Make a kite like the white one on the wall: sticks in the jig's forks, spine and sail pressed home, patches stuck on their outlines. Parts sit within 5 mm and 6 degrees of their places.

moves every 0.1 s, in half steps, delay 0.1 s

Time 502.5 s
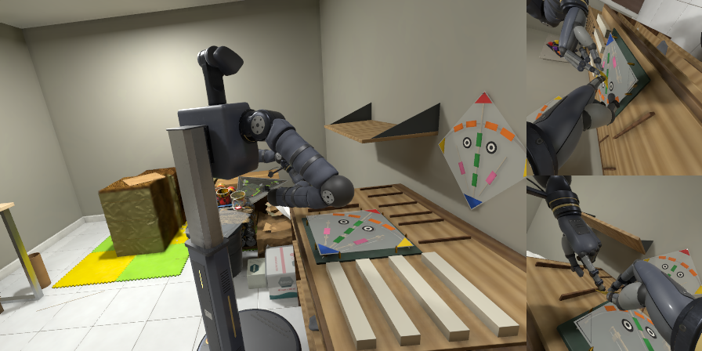C515 R540607529546573550562433541000t515540624i518551625m507544569r490540561l479540555e549567431 L545613560555583508488499599000t533422595i527356596m505459564r490463561l478463555e448563617

Rm500500497r500501497l500501498
L502500503
Rm500500497l500501498 L502502508
Rm500501498r499501499 L504502511
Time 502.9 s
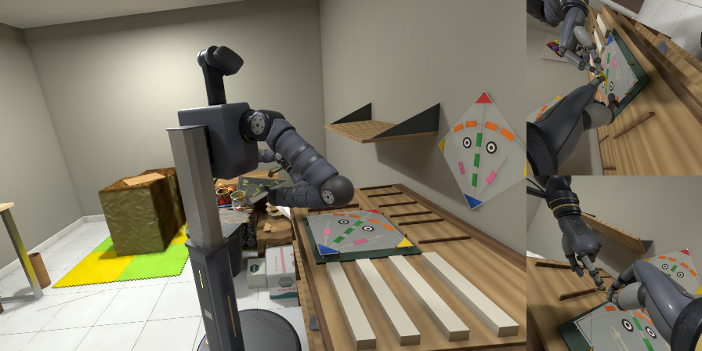C515 R540607529546573550562433541000t515540624i518551625m507544565r491541557l479541553e549567431 L545613561555583508488499599000t533422595i527356596m505459564r490463561l478463555e448563617

L503502512
L503502512i501500500
Rr500502499 L504502514
L505500516
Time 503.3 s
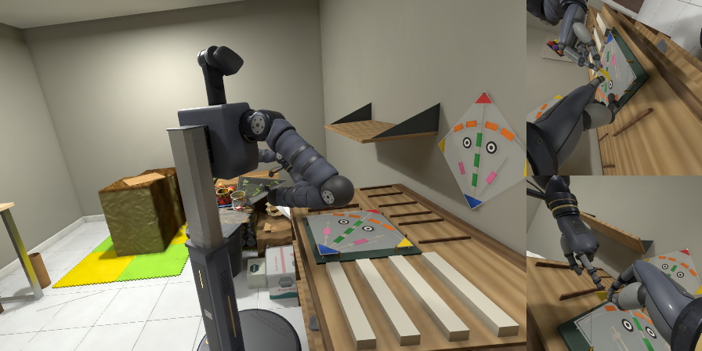C515 R540607529546573550562433541000t515540624i518551625m507545563r490541557l478542551e549567431 L545614563555583508487499599000t533422595i526356596m505459564r490463561l478463555e448563617

L505500516
L505500516
L505500516
L505500516
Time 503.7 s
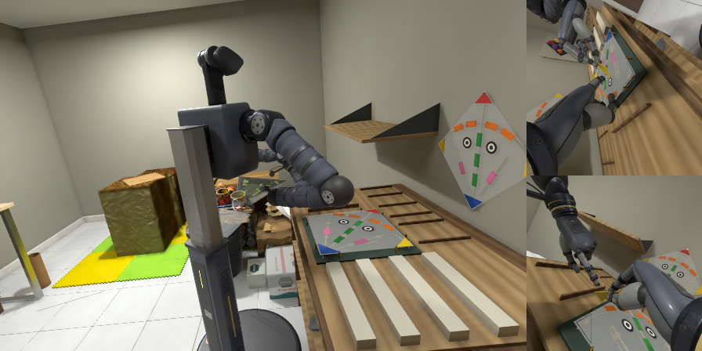C515 R540607529546573550562433541000t515540624i518551625m507545563r490543556l478542551e549567431 L546614566555583508487499599000t533422595i527356596m505459564r490463561l478463555e448563617

L505500516
L504500519
L504500519
hold
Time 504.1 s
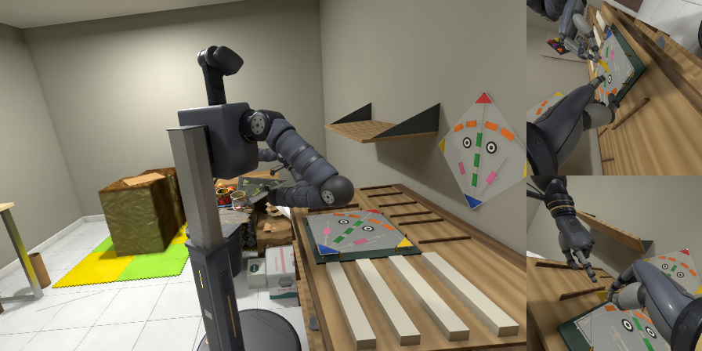C515 R540607529546573550562433541000t515540624i518551625m507545563r490543556l478542551e549567431 L547614570555583508487499599000t533422595i527356596m505459564r490463561l478463555e447562618

L502500503
hold
hold
R505502504496500505500 L496494509501502495500i500501501
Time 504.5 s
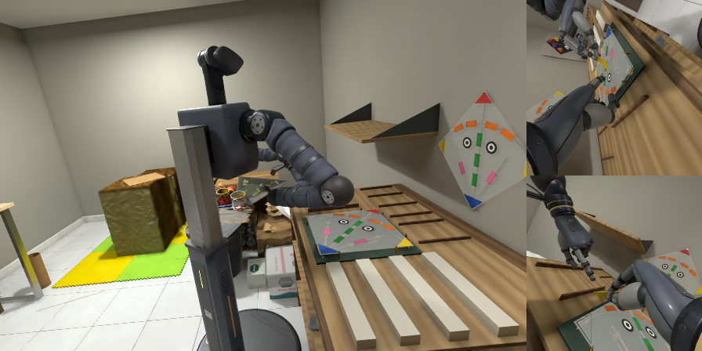C515 R540607529546573550562433541000t515540624i518551625m507545563r490543556l478542551e549567431 L548614572555583508487499599000t533422595i527356596m505459564r490463561l478463555e447562618

R510504508488500512500 L492490521505506488500
R513504513482500517500 L485484534507512484500
R515506517478500522500e525492515 L482480541509516481500
R520506518477500525500e528490520 L482478548510516478500
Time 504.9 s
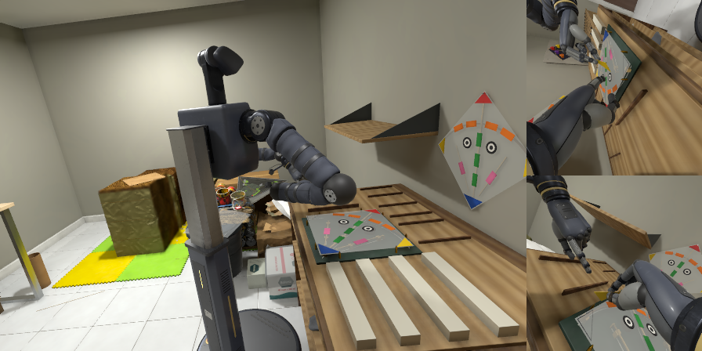C515 R542608530539582543568443547000t515540624i518551625m507545563r490543556l478542551e550566432 L546611577563577508493496600000t533422595i527357597m505459564r490463561l478463555e443562620

R520506518476500526500e527492521 L483478550509516476500
R519506517475500524500e525494523 L483478550509516476500
R516508516475500524500e525496527 L483478550510518478500
R515508514475502524500 L483476550510518478500
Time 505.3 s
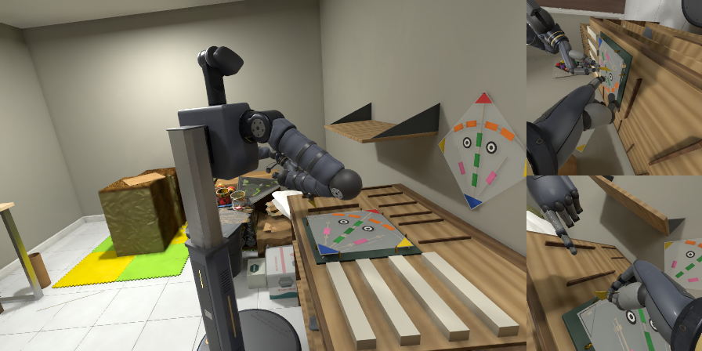C515 R546611534521595525577469556000t515540624i518551625m507545563r490543556l478542551e558565438 L543605588578563504506488599000t533422595i527357597m505459564r490463561l478463555e432562623

R513508511476502526500 L484478549509516476500
R509508507476500526500 L485480546510516478500
R506508506476500526500 L486480543509514481500
R502510503475500524500 L489484532507512484500
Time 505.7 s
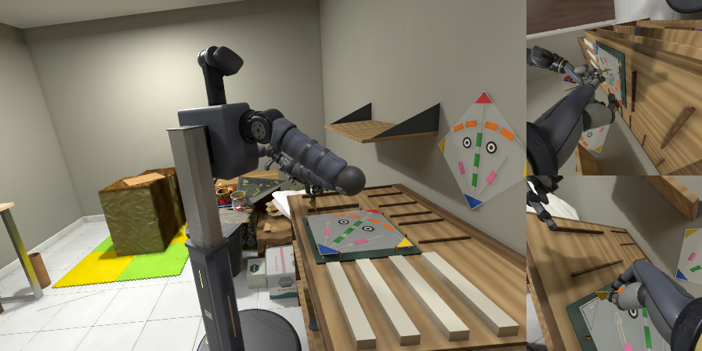C515 R548612535505599509581490558000t515540624i518551625m507545563r490543556l478542551e561564442 L540601597586551498514480597000t533422595i527357597m505459564r490463561l478463555e427563624

R501510502475500524500 L493490523505508488500
R502510499476500526500 L497496511
R499510498476500526500t502509497
R497510495475500524500
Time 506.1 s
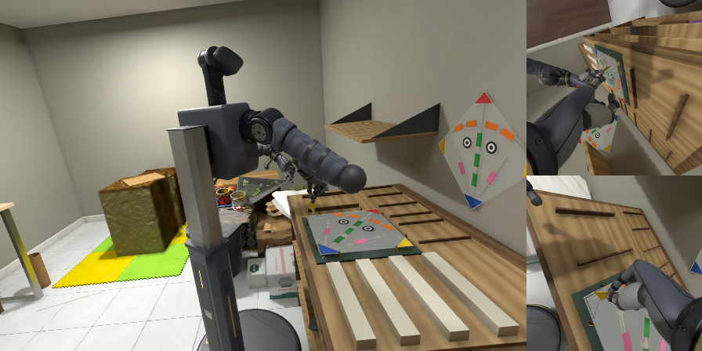C515 R547615535487599491580516558000t515540624i518551625m507545563r490543556l478542551e564565448 L539599601589545496517477596000t533422595i527357597m505459564r490463561l478463555e424563623

R495510496476500523500
R495510496476502523500e509502527
R495510496478502522500
R495508496482500517500
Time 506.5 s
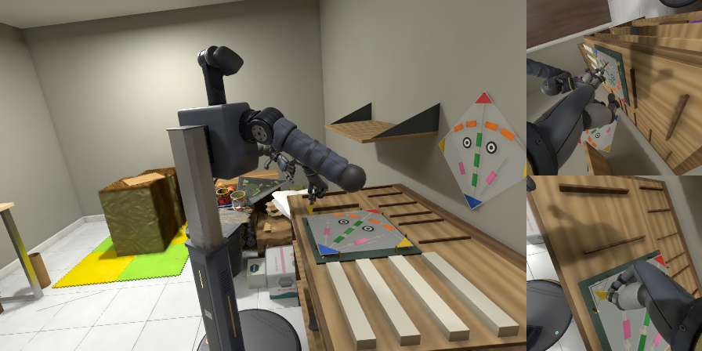C515 R546617533468591473575542551000t516540624i518551625m507545563r490543556l478542551e566566455 L539599601589545496516477596000t533422595i527357597m505459564r490463561l478463555e424563623

R496506498488500514500 L500500500
hold
hold
hold
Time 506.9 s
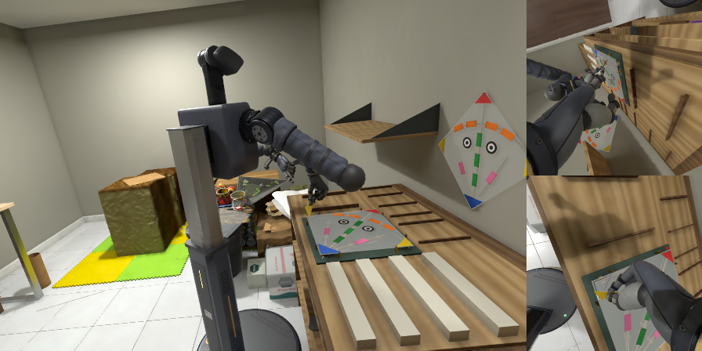C515 R545617532462587468572549549000t516540624i518551625m507545563r490543556l478542551e566567457 L539599601589545496517477596000t533422595i527357597m505459564r490463561l478463555e424563623

R494504494496502498500
R490510492492502498500
R492514495493502500500
R498516501496500500500
